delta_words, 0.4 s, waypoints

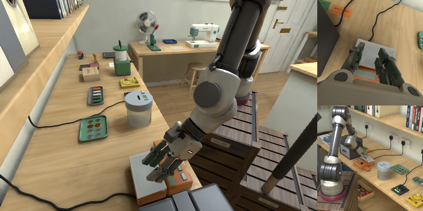R 5 398 268, -62 76 -22, -32 1 95, 40. Camera 480, 2 56 83, 100 -4 0

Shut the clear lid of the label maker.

R right 3 down 19 away 1 tipaway 0
